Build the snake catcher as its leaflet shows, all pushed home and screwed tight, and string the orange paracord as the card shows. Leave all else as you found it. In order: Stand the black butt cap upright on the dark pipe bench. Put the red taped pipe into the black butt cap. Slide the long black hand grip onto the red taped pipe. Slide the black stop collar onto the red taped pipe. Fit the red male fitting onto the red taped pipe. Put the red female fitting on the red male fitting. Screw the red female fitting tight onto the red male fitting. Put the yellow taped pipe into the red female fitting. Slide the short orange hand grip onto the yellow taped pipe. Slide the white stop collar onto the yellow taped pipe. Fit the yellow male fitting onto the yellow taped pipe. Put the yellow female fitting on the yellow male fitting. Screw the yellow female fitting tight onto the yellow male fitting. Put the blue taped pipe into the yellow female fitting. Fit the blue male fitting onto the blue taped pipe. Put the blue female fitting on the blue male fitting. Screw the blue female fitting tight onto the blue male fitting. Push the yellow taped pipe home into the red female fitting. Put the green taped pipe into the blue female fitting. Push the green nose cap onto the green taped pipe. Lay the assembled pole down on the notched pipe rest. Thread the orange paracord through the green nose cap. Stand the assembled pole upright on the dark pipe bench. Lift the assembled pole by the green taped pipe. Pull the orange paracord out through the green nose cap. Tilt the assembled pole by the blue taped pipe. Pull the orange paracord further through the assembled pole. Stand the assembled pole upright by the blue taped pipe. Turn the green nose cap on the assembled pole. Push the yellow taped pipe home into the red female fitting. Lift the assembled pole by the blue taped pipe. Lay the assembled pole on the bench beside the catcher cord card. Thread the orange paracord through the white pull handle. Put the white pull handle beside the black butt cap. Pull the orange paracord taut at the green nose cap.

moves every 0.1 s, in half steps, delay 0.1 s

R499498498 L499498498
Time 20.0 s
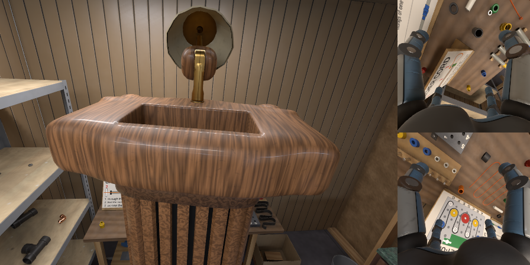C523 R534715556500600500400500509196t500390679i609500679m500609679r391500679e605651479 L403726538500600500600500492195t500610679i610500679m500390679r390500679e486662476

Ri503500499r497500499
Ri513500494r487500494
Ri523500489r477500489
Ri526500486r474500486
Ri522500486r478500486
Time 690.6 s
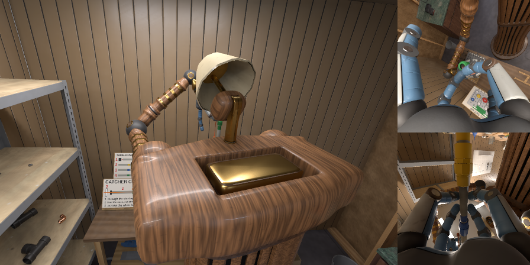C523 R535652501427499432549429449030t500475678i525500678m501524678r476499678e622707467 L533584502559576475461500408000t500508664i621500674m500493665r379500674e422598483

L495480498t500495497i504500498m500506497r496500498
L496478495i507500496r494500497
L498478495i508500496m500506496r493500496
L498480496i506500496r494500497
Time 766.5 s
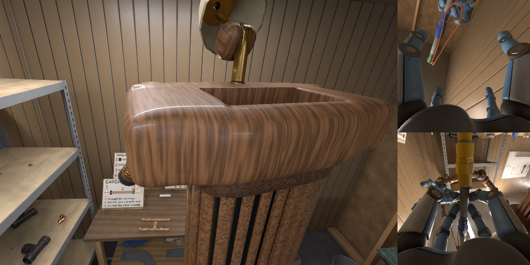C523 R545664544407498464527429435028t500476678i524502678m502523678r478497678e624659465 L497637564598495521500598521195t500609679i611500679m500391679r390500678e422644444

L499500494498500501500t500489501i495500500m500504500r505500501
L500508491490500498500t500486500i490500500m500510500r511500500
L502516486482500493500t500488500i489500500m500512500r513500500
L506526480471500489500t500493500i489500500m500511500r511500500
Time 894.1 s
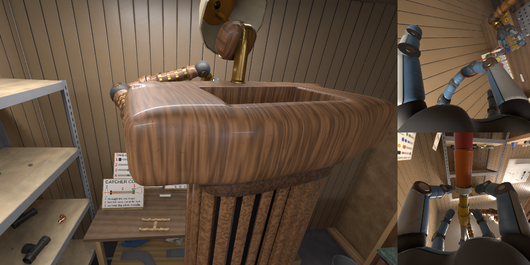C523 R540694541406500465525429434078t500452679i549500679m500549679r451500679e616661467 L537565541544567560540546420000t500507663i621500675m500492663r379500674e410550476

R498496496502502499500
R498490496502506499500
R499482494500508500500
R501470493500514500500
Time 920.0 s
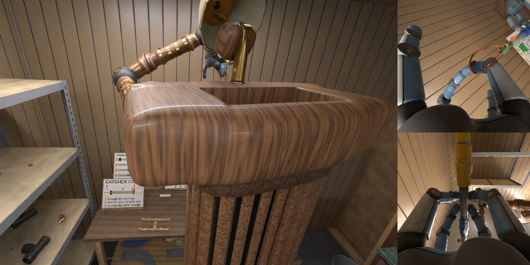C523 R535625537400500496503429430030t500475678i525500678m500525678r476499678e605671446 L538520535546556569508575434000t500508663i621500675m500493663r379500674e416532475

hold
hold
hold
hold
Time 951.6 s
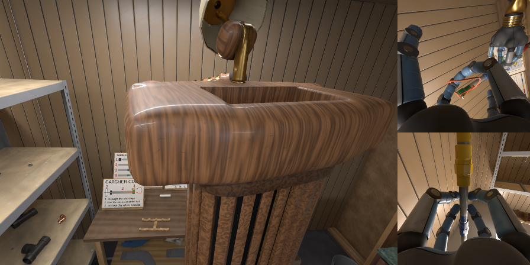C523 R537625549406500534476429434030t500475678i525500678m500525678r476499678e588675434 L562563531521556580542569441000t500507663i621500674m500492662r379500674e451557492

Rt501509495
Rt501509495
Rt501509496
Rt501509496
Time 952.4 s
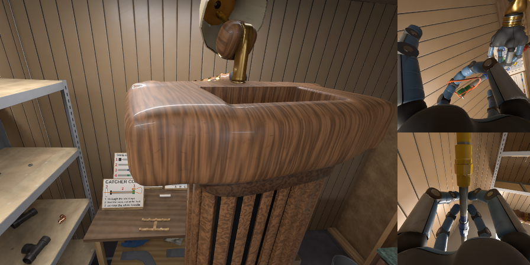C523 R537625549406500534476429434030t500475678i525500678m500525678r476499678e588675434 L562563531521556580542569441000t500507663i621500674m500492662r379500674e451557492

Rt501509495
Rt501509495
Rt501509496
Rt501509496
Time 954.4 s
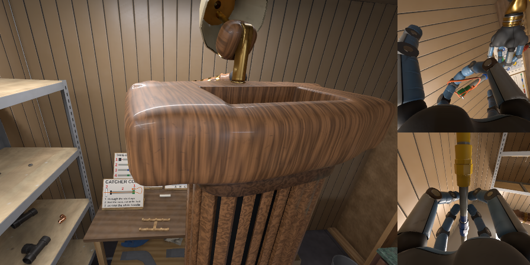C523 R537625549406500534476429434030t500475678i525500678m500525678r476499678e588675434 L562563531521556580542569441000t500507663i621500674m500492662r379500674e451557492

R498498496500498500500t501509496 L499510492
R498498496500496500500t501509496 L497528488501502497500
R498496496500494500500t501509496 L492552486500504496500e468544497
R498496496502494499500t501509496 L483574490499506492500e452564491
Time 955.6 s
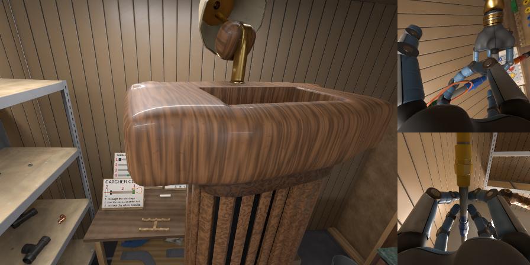C523 R536625549403500524483429431030t500475678i525500678m500525678r476499678e598674440 L555588536535552577546562437000t500507663i621500674m500492662r379500674e432583486

Rt501509496 L515522485502500495500e501518497
R497496497500498500500t501509496 L513524485e501520497
R496496495t501509496 L511522486501500497500e505522498
Rt501509495 L512518488501500497500e508518499
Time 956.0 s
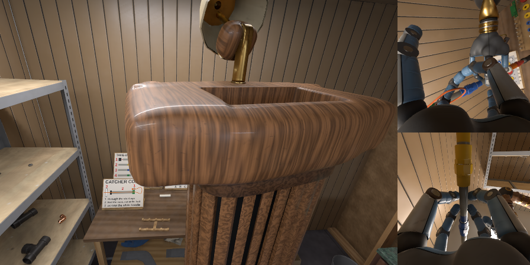C523 R537625549403500522484429431031t500475678i525500678m500525678r476499678e598673441 L558593533537551578547562437000t500507663i621500674m500492662r379500674e433586486

Rt501509495 L513508490502500499500
R500498496502502499500t501509495 L514496487504500500500
R500498496502506499500t501509496 L517486484505500502500
R499496494500508500500t501509496 L517478479506500504500
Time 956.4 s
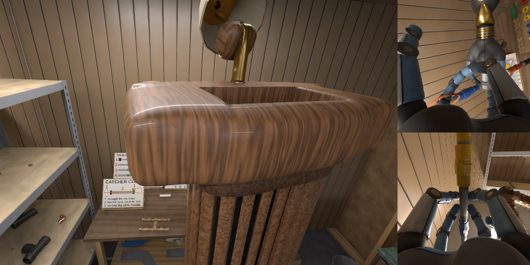C523 R536625549403500523484429431030t500475678i525500678m500525678r476499678e598673441 L561595532537549579548562438000t500507663i621500674m500492662r379500674e436588486

R497496493500506500500t501509496 L517470479507500506500
R497496493500506500500t501509496 L518466481505498506500e533464516
R498496495500506500500t501509496 L519466485506498508500e533460516
R498498496500506500500t501509496 L521464488509500509500e534464513
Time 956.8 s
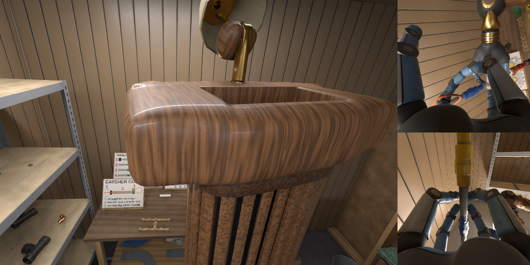C523 R537625549404500528480429432030t500475678i525500678m500525678r476499678e594674438 L565590529535547581546567441000t500507663i621500674m500492662r379500674e442583489

R498498496500506500500t501509495 L522462490509500509500e532460512
R498496495500506500500t501509495 L521458493509498509500
R498496495500506500500t501509495 L515462493507498510500
Rt501509496 L509472496506500508500
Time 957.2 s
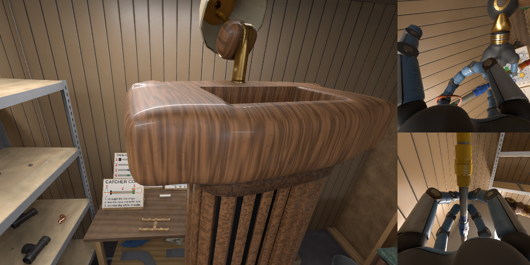C523 R537625549405500532477429433030t500475678i525500678m500525678r476499678e590675435 L570581528531545584541573446000t500507663i621500674m500492662r379500674e451573492

Rt501509496 L504482498504500505500
Rt501509496
Rt501509496 L498496496
Rt501509495 L498498495
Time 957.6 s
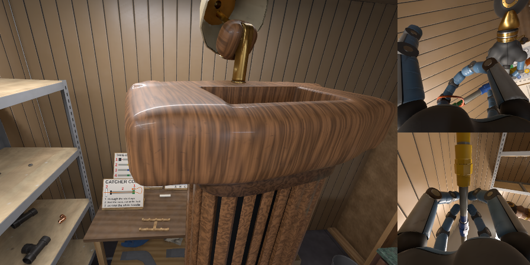C523 R537625549406500534476429433030t500475678i525500678m500525678r476499678e589675435 L572578528529544585538576448000t500507663i621500674m500492662r379500674e454569493

R498496495t501509495
Rt501509495
Rt501509496
Rt501509496
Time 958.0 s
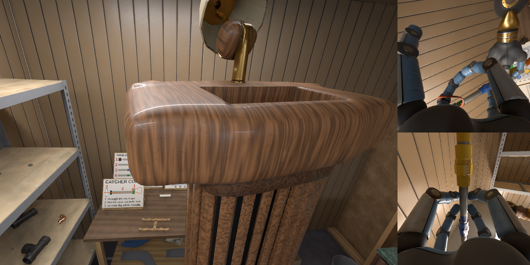C523 R536625549406500534476429433030t500475678i525500678m500525678r476499678e589675435 L572578528529544585538576448000t500507663i621500674m500492662r379500674e454570493

Rt501509496
Rt501509496
Rt501509496 L498504495497498499500
Rt501509495 L496514491494496496500
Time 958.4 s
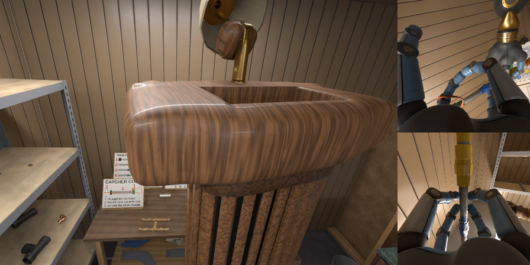C523 R536625549406500534476429433030t500475678i525500678m500525678r476499678e589675435 L572578528529544585538576448000t500507663i621500674m500492662r379500674e454570493

R500496496500498500500t501509495 L493528490490494491500e495528498
R500496496500494500500t501509495 L487544490485490485500e493546494
R498498496502494499500t501509496 L480554494481486482500e490556491
R497498497502494499500t501509496 L477554502481484482500e484556489
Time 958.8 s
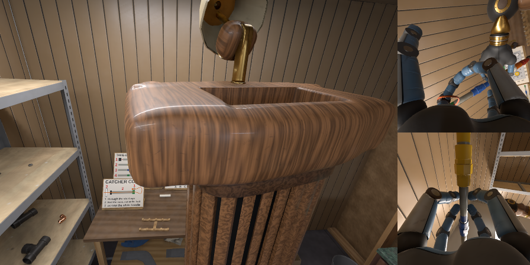C523 R537625549405500532478429433030t500475678i525500678m500525678r476499678e591675436 L570584527528549583546569444000t500507663i621500674m500492662r379500674e454576492

R497496497500494500500t501509496 L475544507483486486500
R498496496t501509496 L478530505486490489500
R500498496500498500500t501509496 L487518501492494492500
Rt501509496 L496510495497496497500
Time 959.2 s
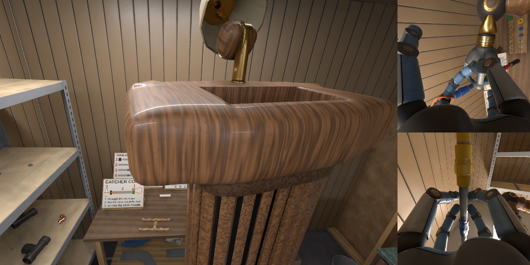C523 R536625549404500528480429432030t500475678i525500678m500525678r476499678e594674438 L566595528526556578559555441000t500507663i621500674m500492662r379500674e451587490

Rt501509495 L503506492
Rt501509495 L510508487
Rt501509495 L511510486
Rt501509496 L510510487
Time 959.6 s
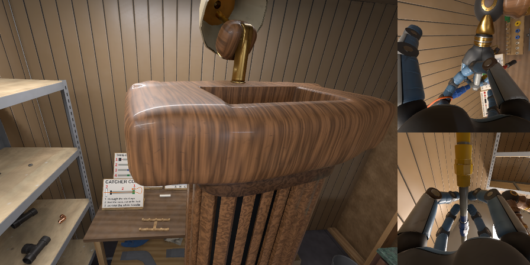C523 R537625549404500528480429432030t500475678i525500678m500525678r476499678e594674438 L566597528525557578560554441000t500507663i621500674m500492662r379500674e452589490

R496496495t501509496 L509510490
Rt501509496 L508508492e505498502
Rt501509495 L508500492
Rt501510495 L509490491503502503500
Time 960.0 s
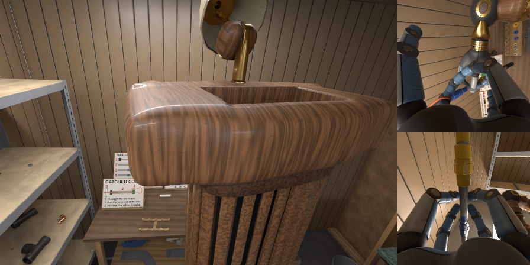C523 R537625549404500528480429432031t500474678i525499678m500524678r476499678e594674438 L569600526525557578560554441000t500507663i621500674m500492662r379500674e454589490

R500496496500502500500t501510496 L514478487506506504500
Rt501509496 L519464483510508507500
R498498495500504500500t501509496 L520450482511508510500e520458511
R498498495500504500500t501509495 L521440484512510512500e520448511
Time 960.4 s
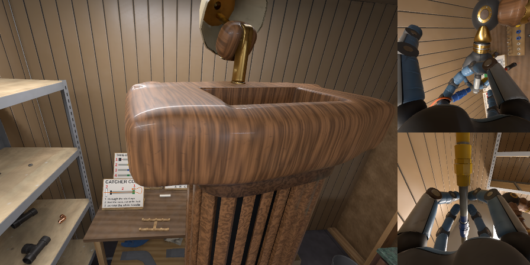C523 R537625549404500528480429432030t500475678i525499678m500524678r476499678e594675438 L572595525526555579557558441000t500507663i621500674m500492662r379500674e457586491

R498496495500504500500t501510495 L518434487514510511500e513446510
R498496495500504500500t501510495 L512432492514510511500e510444507
R496496495500504500500t501509495 L508432499514510511500e504446505
R496498495500504500500t501509495 L503436503513508510500e499450503
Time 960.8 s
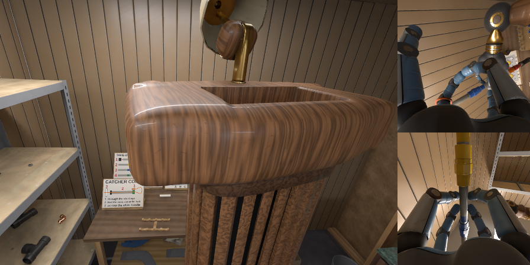C523 R537625549405500531478429433030t500475678i525500678m500524678r476499678e590675436 L577581523527549583546569444000t500507663i621500674m500492662r379500674e462573493

Rt501509495 L499448503510506509500
R498496496500502500500t501509496 L496462502507506506500
Rt501509496m493491496 L497476499505504502500
Rt501509496 L497490497
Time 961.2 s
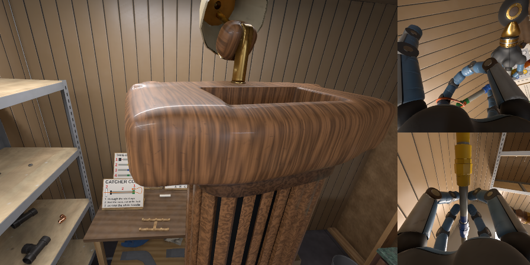C523 R536625549406500534477429433030t500475678i525500678m500524678r476499678e589675435 L577570524529545585539576447000t500507663i621500674m500492662r379500674e461564494

Rt501510496
Rt501510495
Rt501510495
Rt501509495
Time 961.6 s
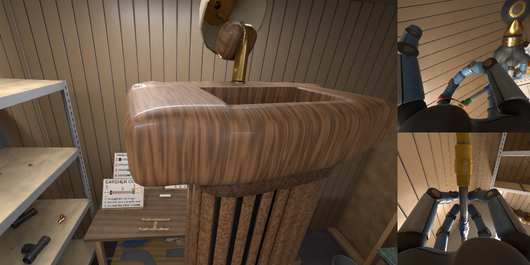C523 R536625549406500534476429433030t500475678i525500678m500525678r476499678e589675435 L577569525529544585538576448000t500507663i621500674m500492662r379500674e461564494

Rt501509495
Rt501509495
Rt501509495 L500498496
Rt501509496 L500498496500498496500
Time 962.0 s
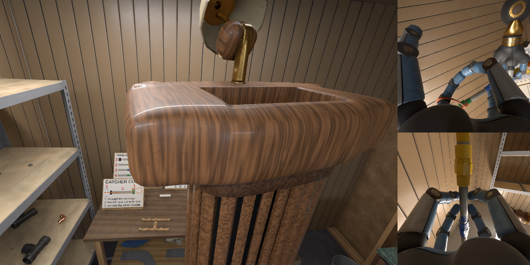C523 R536625549406500534476429433030t500475678i525500678m500525678r476499678e589675435 L577569525529544585538576448000t500507663i621500674m500492662r379500674e461564494

Rt501509496 L503498497500494491500
Rt501509496 L506498495501494487500
Rt501510495 L511498495501492482500
Rt501510495r509506496 L509496496501490478500e511522500
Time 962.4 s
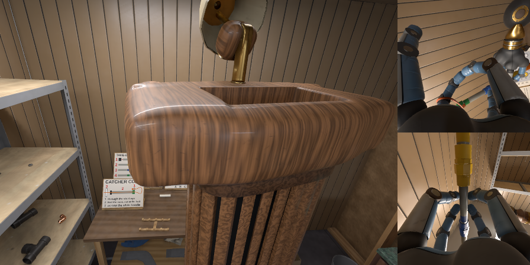C523 R536625549406500534476429433031t500475678i525500678m500525678r476499678e589675435 L578569525529542586545573449000t500507663i621500674m500492662r379500674e462566494

Rt501510495 L510496498501488473500e511526500
Rt501509495 L512496497502488471500e513532499
Rt501509495 L514494496502488471500
Rt501509495 L512494497501488469500
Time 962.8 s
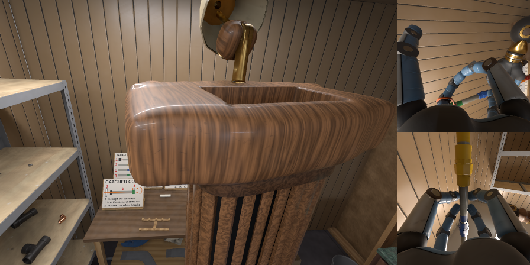C523 R536625549406500534476429433030t500475678i525500678m500525678r476499678e588675434 L581568525530536588562563453000t500507663i621500674m500492662r379500674e466572494

Rt501509496 L511494495502490466500
Rt501509496 L509492496502490466500e515534495
Rt501509496 L507490497503490468500e515528495
Rt501510495 L507490497501490469500e511534495
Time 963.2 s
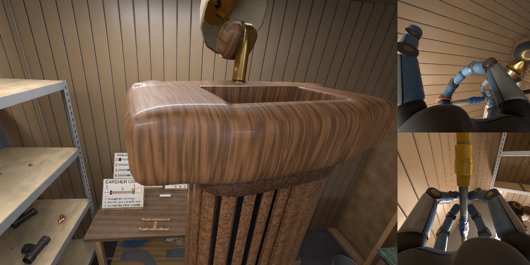C523 R536625549406500534476429433031t500474678i525499678m500524678r476499678e589675435 L584567526530528591582542460000t500507663i621500674m500492662r379500674e471582493

Rt501510495 L505492498502492471500e510534493
Rt501510495 L505492496503494472500e510528493
Rt501510495 L502492495503494477500
Rt501510495 L500492496502496479500
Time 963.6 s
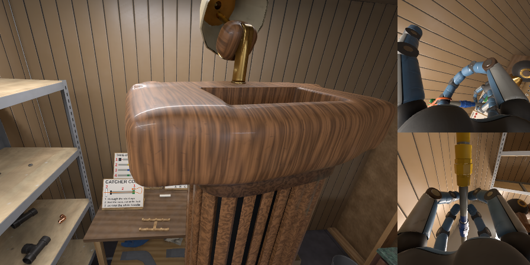C523 R536625549406500534476429433030t500475678i525500678m500524678r476499678e589675435 L586565526530521593590525465000t500507663i621500674m500492662r379500674e473587492

Rt501510495 L500494496501498487500
Rt501510495 L498496496500498491500
Rt501510495
Rt501510495 L499498494
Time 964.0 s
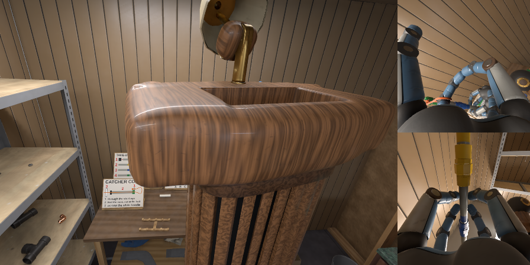C523 R536625549406500534476429433030t500475678i525500678m500524678r476499678e589675435 L586564526530518594593514467000t500507663i621500674m500492662r379500674e475591491

Rt501510496
Rt501510496
Rt501509496
Rt501510495
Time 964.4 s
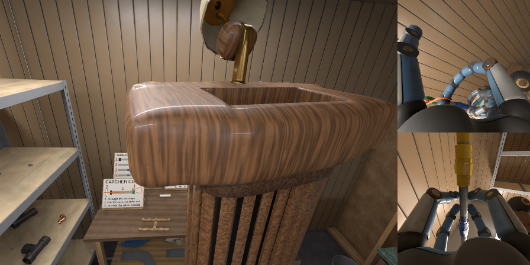C523 R536625549406500534476429433030t500475679i525500678m500524678r476499678e589675435 L586564526530518594594514467000t500507663i621500674m500492662r379500674e475591490

Rt501510495
Rt501510495
Rt501510495
Rt501510495
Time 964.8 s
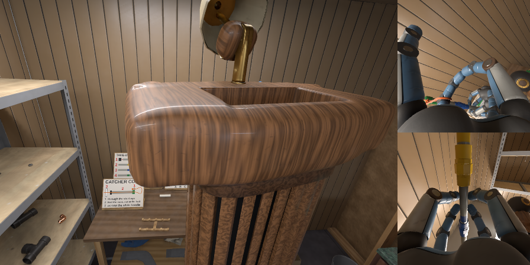C523 R536625549406500534476429433030t500475679i525500678m500524678r476499678e589675435 L586564526530518594593514467000t500507663i621500674m500492662r379500674e475591491

Rt501510495
Rt501510495
Rt501510495
Rt501510495
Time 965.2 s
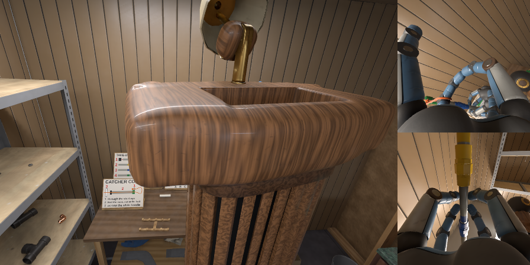C523 R536625549406500534476429433030t500475678i525500678m500524678r476499678e589675435 L586564526530518594593514467000t500507663i621500674m500492662r379500674e475591491

Rt501510495r509507496
Rt501510495
Rt501510495
Rt501510495
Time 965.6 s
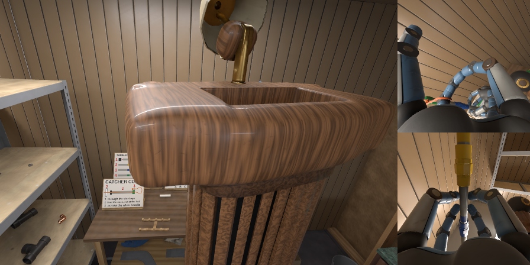C523 R536625549406500534476429433030t500475678i525500678m500525678r476499678e589675435 L586564526530518594593514467000t500507663i621500674m500492662r379500674e475591491

Rt501510495
Rt501510495
Rt501510495
Rt501510495
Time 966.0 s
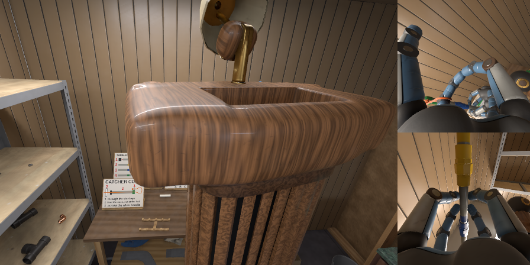C523 R536625549406500534476429433030t500475678i525500678m500525678r476499678e589675435 L586564526530518594593514467000t500507663i621500674m500492662r379500674e475591491

Rt501510495
Rt501510495
Rt501510495
Rt501510495 L498498496
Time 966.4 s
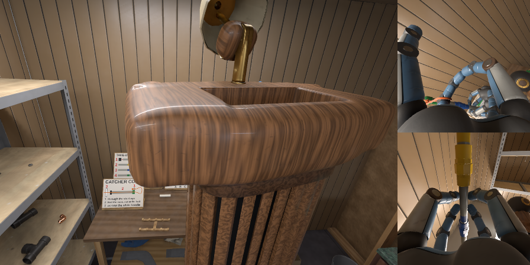C523 R536625549406500534476429433030t500475678i525500678m500525678r476499678e589675435 L586564526530518594593514467000t500507663i621500674m500492662r379500674e475591491

R499498494500502500500t501510495 L501500497
Rt501510495 L503500497
R498496495502502499500t501510495 L505502498502498499500
R498496496501504497500t501510495 L508502499
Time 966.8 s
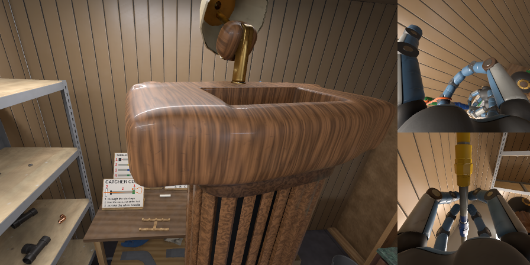C523 R537625549406500535476429434030t500475678i525500678m500525678r476499678e587676434 L587564527530517594594514468000t500507663i621500674m500492662r379500674e476592490

R498496496t501510495 L509502500
R498496495500502500500t501510495 L507502501500498500500
Rt501510495 L504502498
R498498495500502500500t501510495 L503500497
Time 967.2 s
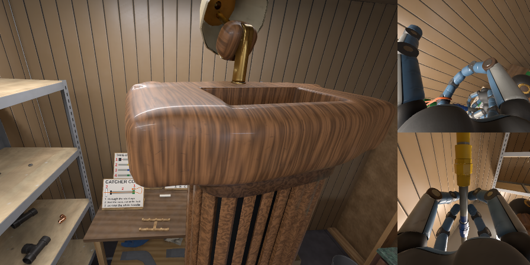C523 R537625549407500537474430434030t500475678i525500678m500525678r476499678e586676433 L589565528529517594594514469000t500507663i621500674m500492662r379500674e477592490

Rt501510495 Le496496502
Rt501510495 L498498495
R498496496t501510495
Rt501510495
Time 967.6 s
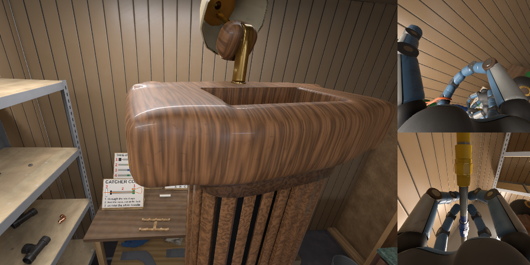C523 R536625549407500537473430434030t500475678i525500678m500525678r476499678e585676433 L589565528528517594594514469000t500507663i621500674m500492662r379500674e478591490

Rt501510495
Rt501510495
Rt501510495
Rt501510495
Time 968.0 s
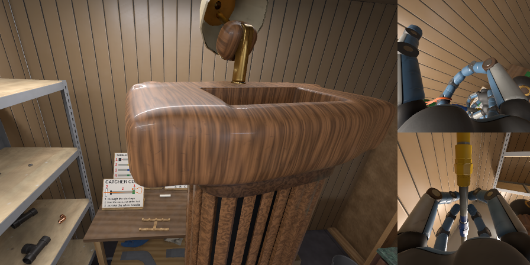C523 R537625549407500537473430434030t500475678i525500678m500525678r476499678e585676433 L590565528528517594594514469000t500507663i621500674m500492662r379500674e478591490

hold
hold
hold
hold
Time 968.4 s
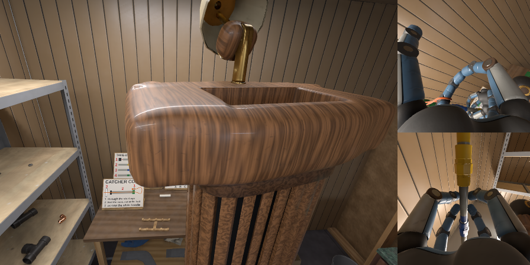C523 R537625549407500537473430434030t500475678i525500678m500525678r476499678e585676433 L589565528528517594594514469000t500507663i621500674m500492662r379500674e478591490

hold
hold
R498496496500498500500 L498494495499502503500
R498496495500496500500 L499490492498502505500
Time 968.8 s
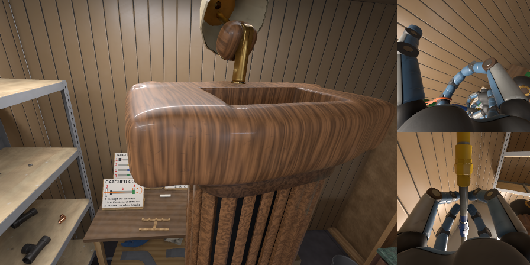C523 R537625549407500537473430434030t500475678i525500678m500525678r476499678e585676433 L589565528528517594594514469000t500507663i621500674m500492662r379500674e478591490

R498496495500494500500 L498482490496504511500
R499494494500492500500 L497476488496504515500
R499494492500492500500 L492470486496506519500e497460508
R499494492500490500500 L491468484493508523500e495454509
